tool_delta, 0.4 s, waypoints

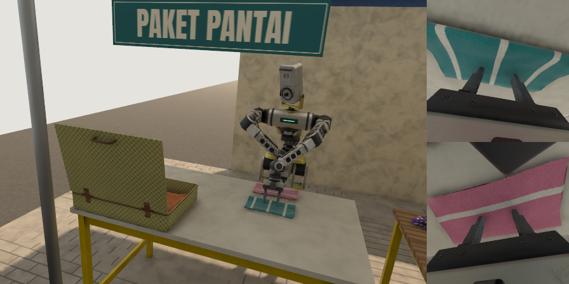R 441 778 1705, 0 100 0, -95 0 32, 60. L 367 776 1505, -12 93 -36, 95 0 -32, 60. Base. Camera 808, 2 28 96, 100 -6 0

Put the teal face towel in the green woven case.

R500500508 L501499507 B500500500
